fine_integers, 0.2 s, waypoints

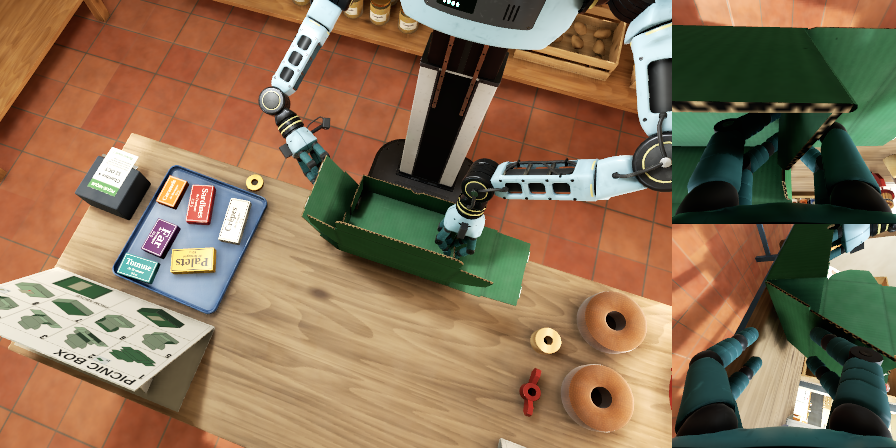R 345 -225 907, 54 77 -33, 20 27 94, 53, tips 19 -34 132, 19 35 131, -19 34 131, -19 -34 131. L 402 113 884, 35 1 -94, -1 100 1, 0, tips 18 5 130, 19 -8 130, -19 -6 130, -19 8 132. Base. Camera 797 9 1960, -31 -15 -94, -35 94 -3
34541,-22454,90658,7004,22105,15659,5299,1889,-3437,13150,1857,3482,13103,-1857,3397,13108,-1857,-3391,13140,40223,11288,88428,-187,27850,140,0,1799,451,13041,1857,-850,13021,-1857,-584,12956,-1857,763,13180,0,0,0

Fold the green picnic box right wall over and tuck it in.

36588,-18494,92769,3981,24532,16194,5379,1893,-3456,13152,1857,3578,13126,-1857,3446,13102,-1857,-3401,13135,40165,11281,87624,-201,27801,136,0,1837,-1008,12303,1857,1263,11910,-1757,1220,11953,-1857,-1736,11781,-37,31,-1
